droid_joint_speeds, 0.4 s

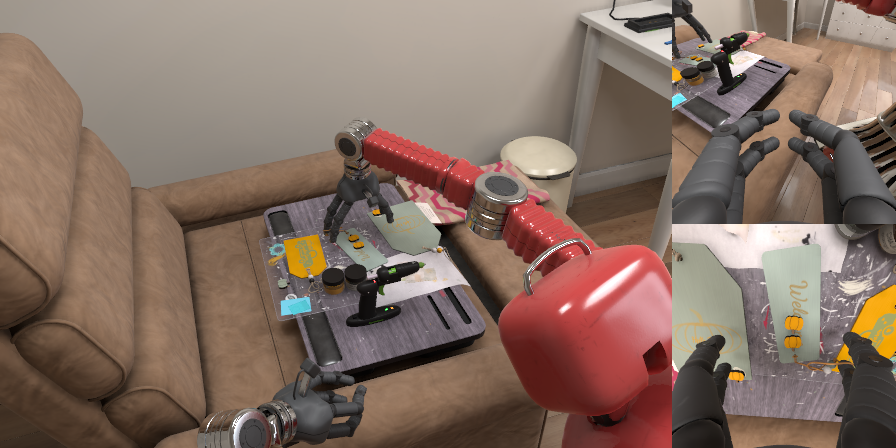R joints 131 34 -88 29 85 -94 -59, 805 -483 121, 6 -5 -100, 60 80 0, 126, tips 18 -74 147, 18 74 146, -18 74 147, -18 -74 146. L joints 90 28 -36 106 107 -84 52, 564 3 191, -23 -83 -50, -96 27 0, 9, tips 18 13 146, 18 -13 147, -18 -13 146, -18 13 146. Torso joints 6. Camera 237 512 990, 43 -67 -60, -87 -49 -7

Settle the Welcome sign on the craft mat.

[0.02, 0.12, -0.09, 0.17, 0.02, 0.15, 0.05, 0.00, 0.000, 0.000, 0.000, 0.000, 0.000, 0.000, 0.000, 0.000, 0.000, 0.000, 0.000, 0.000, 0.00, 0.00, 0.00, 0.00, 0.00, 0.00, 0.00, 0.93, 0.000, 0.000, 0.000, 0.000, 0.000, 0.000, 0.000, 0.000, 0.000, 0.000, 0.000, 0.000, 0.000]
